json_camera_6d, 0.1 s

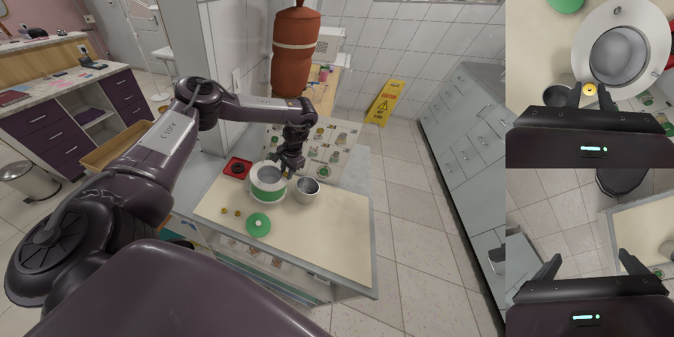R 517 189 303, 0 67 74, -83 -41 37, 110. L 139 21 711, 0 67 74, -55 -62 56, 31. Base. Head 34 48. Camera 689, 0 -67 -74
{"right": {"position": [0.517, 0.189, 0.303], "rotation": [-0.552, 0.622, -0.555, -0.834, -0.409, 0.372], "gripper": 0.110}, "left": {"position": [0.139, 0.021, 0.711], "rotation": [-0.838, 0.407, -0.364, -0.546, -0.623, 0.560], "gripper": 0.031}, "base": [0.000, 0.000, 0.000], "head": [0.586, 0.837]}

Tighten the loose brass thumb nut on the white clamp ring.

{"right": {"position": [0.517, 0.189, 0.303], "rotation": [-0.552, 0.622, -0.555, -0.834, -0.408, 0.372], "gripper": 0.110}, "left": {"position": [0.140, 0.021, 0.710], "rotation": [-0.476, 0.654, -0.588, -0.879, -0.354, 0.319], "gripper": 0.016}, "base": [0.000, 0.000, 0.000], "head": [0.585, 0.837]}
